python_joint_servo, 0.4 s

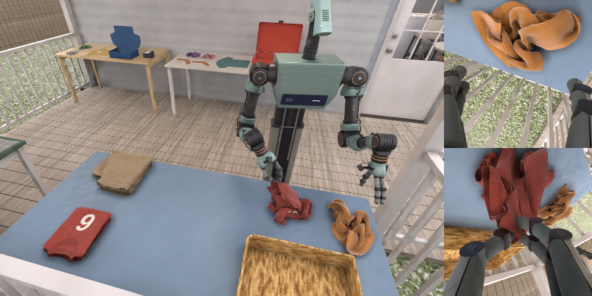R joints 0 9 121 41 -98 -102, 454 -142 979, 28 53 -80, -52 78 34, 0, tips 0 -7 146, 12 4 147, -12 4 147. L joints 13 7 114 7 -111 3, 507 263 982, 28 0 -96, -96 0 -28, 126, tips 0 75 145, 12 -74 146, -12 -74 147. Torso joints 797. Base. Camera 1283 -362 1761, -80 -4 -59, -6 100 1
right.servo_j([0.006, 0.154, 2.117, 0.711, -1.705, -1.781])
right.gripper.move(0.000)
right.move_thumb(0.000, -0.007, 0.146)
right.move_index(0.012, 0.004, 0.147)
right.move_middle(-0.012, 0.004, 0.147)
left.servo_j([0.227, 0.114, 1.991, 0.120, -1.935, 0.053])
left.gripper.move(0.126)
left.move_thumb(0.000, 0.075, 0.145)
left.move_index(0.012, -0.074, 0.146)
left.move_middle(-0.012, -0.074, 0.147)
torso.move(0.797)
base.move(0.000, 0.000, 0.000)

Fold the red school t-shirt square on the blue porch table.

right.servo_j([0.027, 0.254, 2.178, 0.790, -1.644, -1.396])
right.move_thumb(0.000, 0.027, 0.122)
right.move_index(0.012, -0.023, 0.131)
right.move_middle(-0.012, -0.025, 0.130)
left.servo_j([0.227, 0.113, 1.992, 0.119, -1.935, 0.053])
left.move_middle(-0.012, -0.074, 0.146)
base.move(0.000, 0.000, 0.001)
